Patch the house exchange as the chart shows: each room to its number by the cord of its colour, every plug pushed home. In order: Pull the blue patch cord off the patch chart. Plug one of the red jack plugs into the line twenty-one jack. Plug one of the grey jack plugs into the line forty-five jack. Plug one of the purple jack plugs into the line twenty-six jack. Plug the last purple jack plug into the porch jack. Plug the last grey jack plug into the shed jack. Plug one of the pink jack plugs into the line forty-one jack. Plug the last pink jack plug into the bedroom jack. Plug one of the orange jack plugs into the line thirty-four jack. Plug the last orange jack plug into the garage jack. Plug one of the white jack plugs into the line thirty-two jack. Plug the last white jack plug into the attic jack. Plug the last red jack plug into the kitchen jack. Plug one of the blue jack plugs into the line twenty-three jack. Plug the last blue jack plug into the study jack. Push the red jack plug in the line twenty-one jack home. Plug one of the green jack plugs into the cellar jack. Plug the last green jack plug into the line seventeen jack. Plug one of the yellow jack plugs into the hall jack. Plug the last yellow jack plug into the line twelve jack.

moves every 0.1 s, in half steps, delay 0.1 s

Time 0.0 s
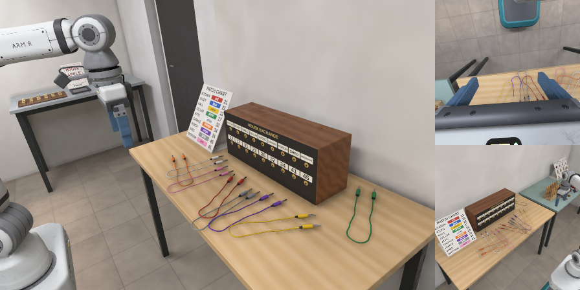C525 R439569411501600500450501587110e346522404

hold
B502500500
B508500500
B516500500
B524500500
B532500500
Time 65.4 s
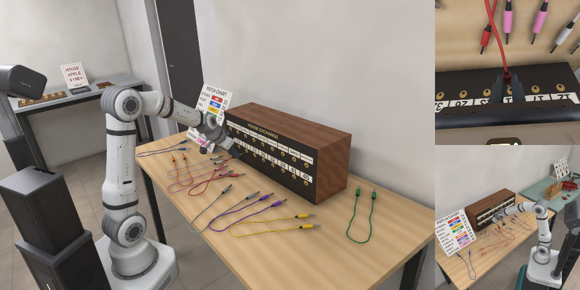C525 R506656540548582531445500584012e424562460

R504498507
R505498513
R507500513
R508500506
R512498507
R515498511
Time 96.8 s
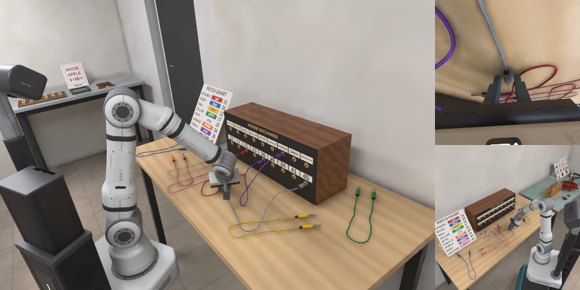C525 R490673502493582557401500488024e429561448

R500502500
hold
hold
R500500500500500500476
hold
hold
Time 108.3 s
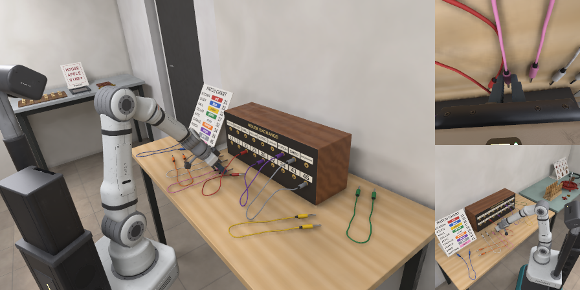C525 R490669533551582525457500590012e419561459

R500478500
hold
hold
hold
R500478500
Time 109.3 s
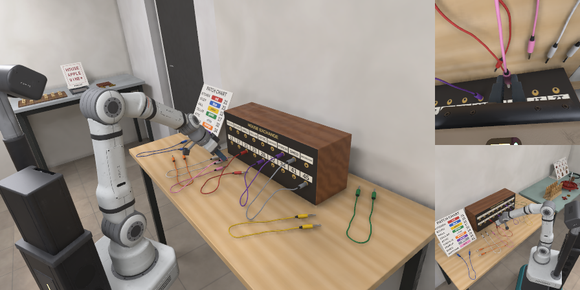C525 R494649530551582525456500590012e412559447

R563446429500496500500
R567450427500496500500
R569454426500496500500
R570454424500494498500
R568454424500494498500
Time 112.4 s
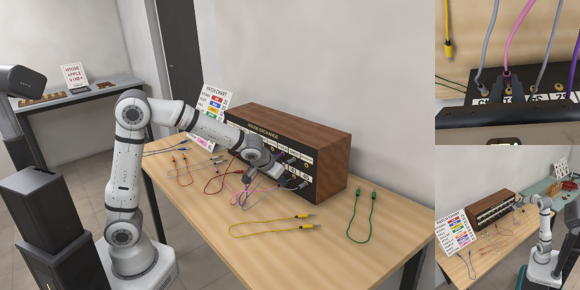C525 R546656479548582531446500584012e436563447

R514496509
R517498510
R522498513
R524498515
R526500514
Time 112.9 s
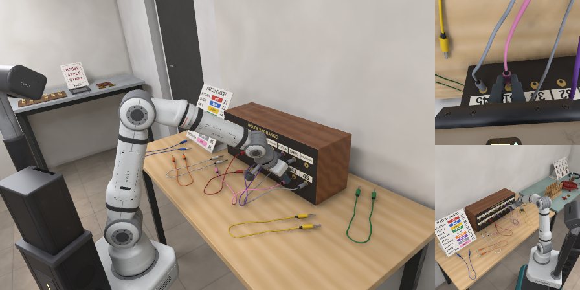C525 R550655482548582531447499585013e441565448

R526498516500500498500
R526498516
R531498517
hold
hold
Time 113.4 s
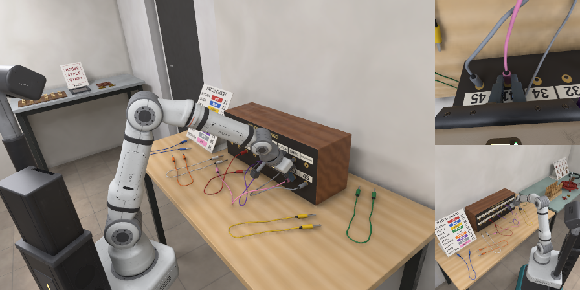C525 R554655485548582530447500585013e444566450

R507498503
R500498498
hold
hold
R500498498500500502512
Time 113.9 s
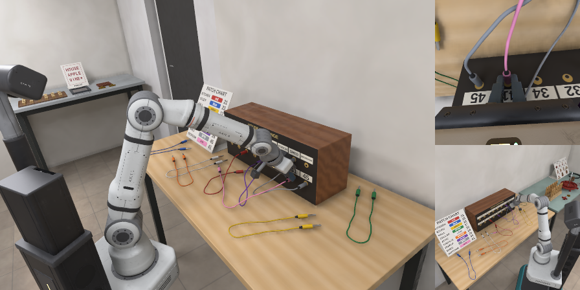C525 R554655485549582530447500585012e443566449

hold
hold
hold
R498498499
R488484493500500502500
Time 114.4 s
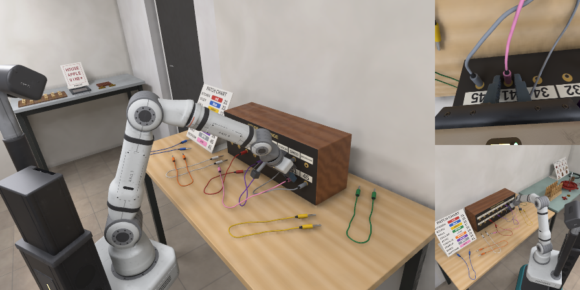C525 R554655485549582531447500585025e443566449

R476466485
R466444479
R460426477
R456410478500498500500
R451404485500494500500
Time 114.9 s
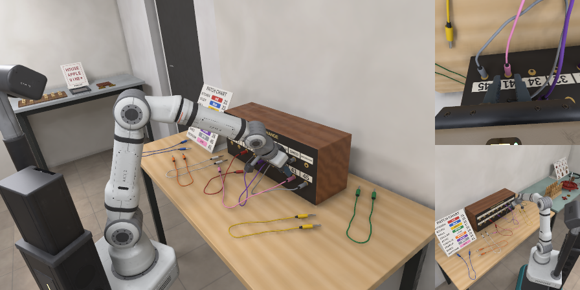C525 R548645481548582531447499585025e434562447

R439420510500484502500
R427448540500472502500
R427480565500464500500
R429502574500460500500
R433512580502460501500
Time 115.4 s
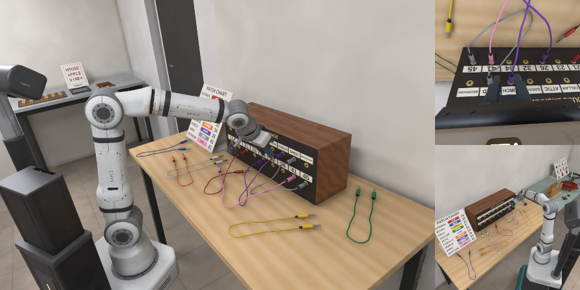C525 R530628487541582540430500572024e416559444

R431512580502460501500
R431512580502458500500
R430514578500458500500
R432514578500458500500
R433512580502460501500
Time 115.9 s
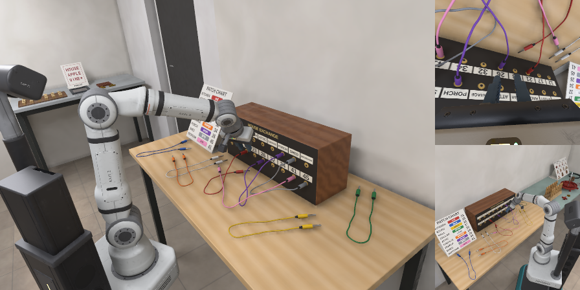C525 R512631507524582552410500543024e413559444

R431512580502460501500
R433512580500460500500
R432514578500458500500
R434522577502460501500
R442548569502466501500
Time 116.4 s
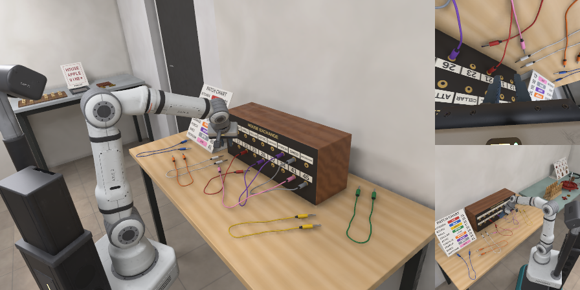C525 R494634528504582557400500508024e416559447

R454576556500474500500
R474596537500484500500
R490598519
R499580506
R499556504
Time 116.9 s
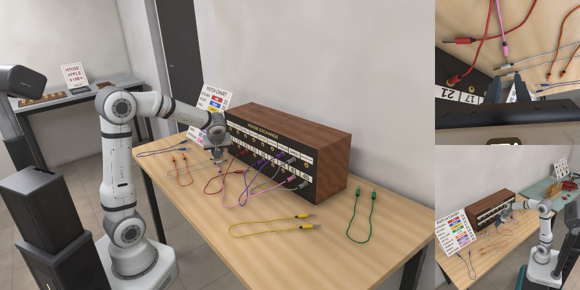C525 R486655538495582557400499492024e425561455

R499528502
hold
hold
hold
R501514504
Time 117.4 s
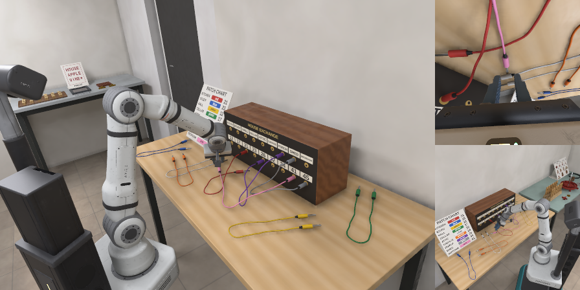C525 R485661538495582557400499492024e426562457

R502528510
R501544514
R499548513501500498500
R500544508
R501532504500500500500
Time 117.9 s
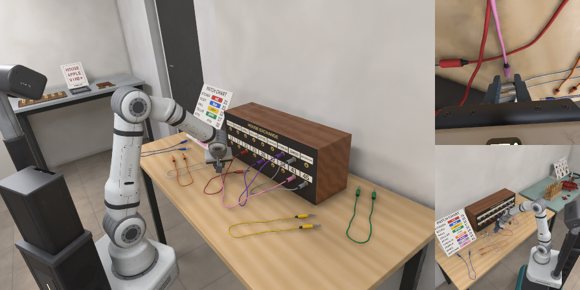C525 R485671541495582558400500492024e432564461

R500516502
R500508500
hold
hold
R500498500500500500476
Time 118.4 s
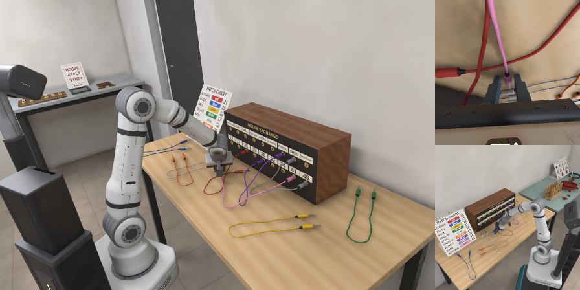C525 R486673541495582557400500491024e433564463

hold
hold
hold
hold
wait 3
R500478498
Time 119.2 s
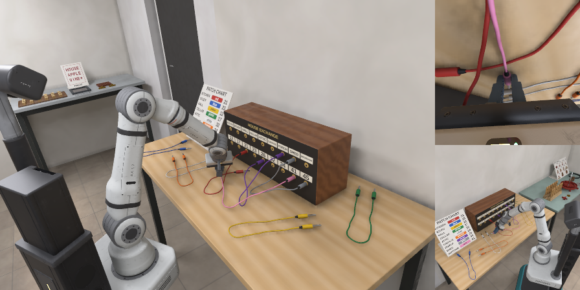C525 R485673541495582557400500491013e433564463

R500452498
R500426498
R501412498
R507406488500504500500
R518408473500510500500
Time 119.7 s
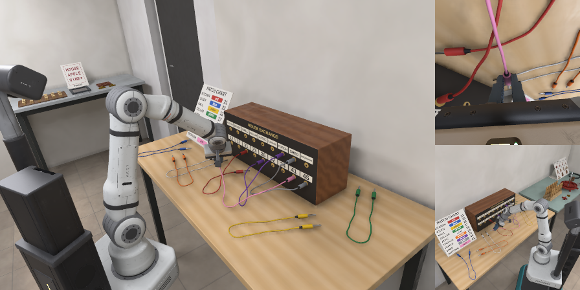C525 R486657541495582557400500492013e424561455

R535426450500520500500
R551444428500528500500
R560458416500532500500
R563464411498534500500
R565466410498536500500
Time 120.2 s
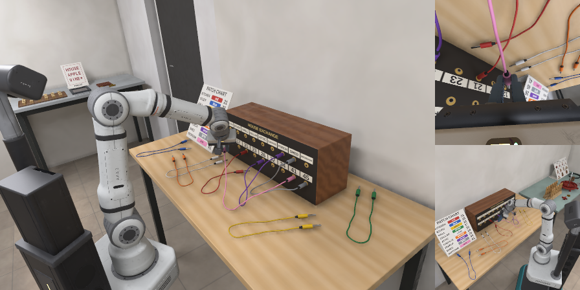C525 R498641525508581557401500513013e417559447

R567468408500536500500
R567468408500536498500
R567468410498536499500
R565466410498536500500
R567466408500536500500
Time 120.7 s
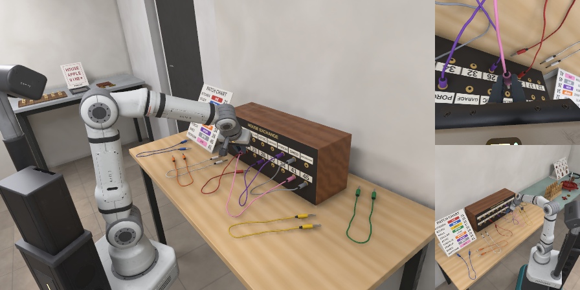C525 R515632501525582552410500544013e414559444

R567468408500536500500
R567468410498536500500
R567468410498536500500
R567468410498536499500
R569472412500536498500
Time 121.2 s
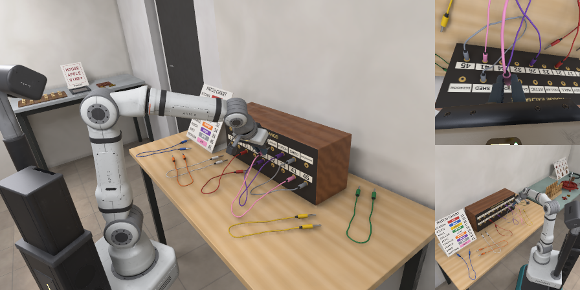C525 R532623478540582541428499570013e418559443

R569484420500534500500
R565516445500526500500
R556546474498516500500
R544564502
R534566513500502498500
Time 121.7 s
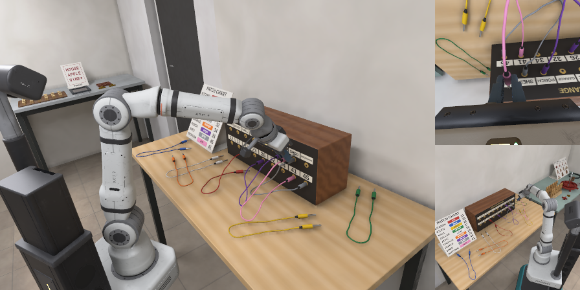C525 R548626464548582531446500584013e429561442

R524558515
R517544512
R510524508
hold
R500500500
